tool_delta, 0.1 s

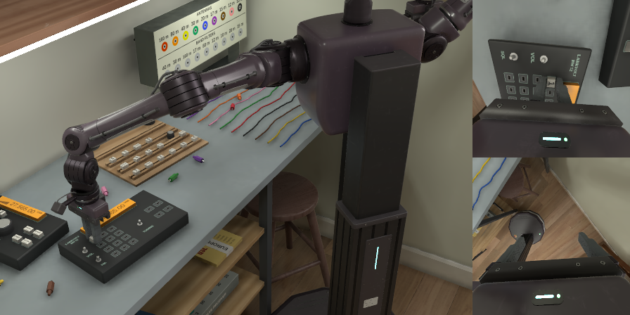R 585 708 1843, 0 100 0, 95 0 31, 110. L -398 983 1193, -1 100 -1, -77 0 63, 20. Base. Camera 1038, -1 53 85, 100 3 0

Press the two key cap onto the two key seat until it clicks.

R500500500500500500500 L499500494 B500500500
